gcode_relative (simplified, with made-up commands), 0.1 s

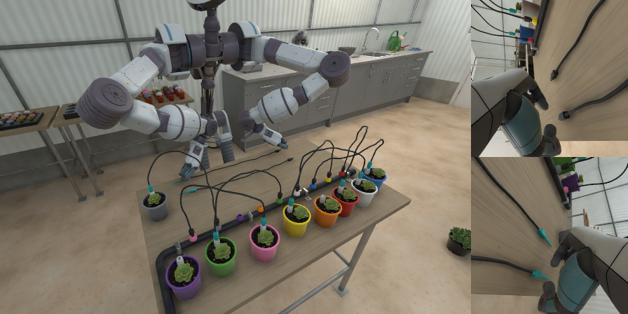R 324 -295 36, -26 -56 -78, 91 -41 -1, 18, tips 24 31 133, 25 85 135, 9 54 93. L 330 252 39, -28 65 -70, -92 -40 0, 18, tips 24 -31 133, 25 -85 135, 9 -55 93. Base. Camera 1145 -426 637, -75 37 -54, 46 89 -3

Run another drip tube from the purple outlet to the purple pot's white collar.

T1 G91 G1 X-0.4 Y0.2 Z-5.5 A-0.1 B-0.2 C0.0 S17.8
T2 G91 G1 X0.5 Y0.0 Z-6.0 A-0.3 B-0.1 C0.8 S18.5
